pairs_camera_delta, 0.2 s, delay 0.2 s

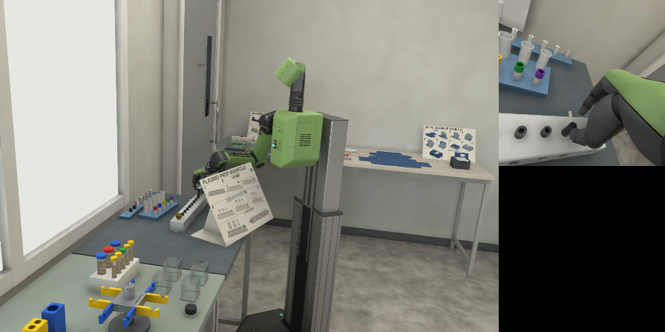R -261 119 2274, -14 94 29, -76 -30 58, 14, tips 15 26 124, 15 68 126, 7 43 69, -10 40 63. Base. Camera 803, 6 -97 -25

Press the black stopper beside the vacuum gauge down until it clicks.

position x=-9 y=-3 z=+9 rotation rx=-1.0 ry=+11.3 rz=+0.8 grip=+1 thumb thumb_x=+0 thumb_y=-1 thumb_z=+0 index index_x=+0 index_y=+0 index_z=+0 middle middle_x=-1 middle_y=+1 middle_z=+5 ring ring_x=+0 ring_y=+0 ring_z=+2
